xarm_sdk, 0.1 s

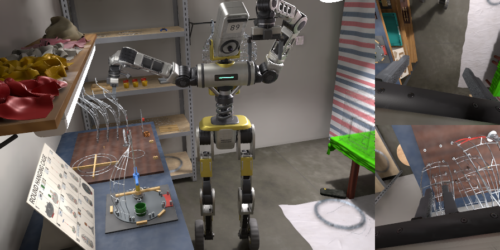R -127 -655 244, 3 -15 -99, 97 23 0, 21. L 379 135 531, 0 0 -100, 0 100 0, 110. Base. Camera 1692 -132 791, -92 -5 -38, -3 100 -6
right.set_servo_cartesian([-127.3, -654.6, 244.0, -179.9, 9.0, 103.5])
right.set_gripper_position(161)
left.set_servo_cartesian([379.2, 135.5, 531.3, 180.0, 0.0, 180.0])
left.set_gripper_position(850)
base.move(0.0, 0.0, 0.0)

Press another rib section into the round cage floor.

right.set_servo_cartesian([-137.3, -614.0, 286.0, -179.9, 8.9, 103.5])
right.set_gripper_position(0)
left.set_servo_cartesian([379.1, 135.7, 531.3, 180.0, 0.0, 180.0])
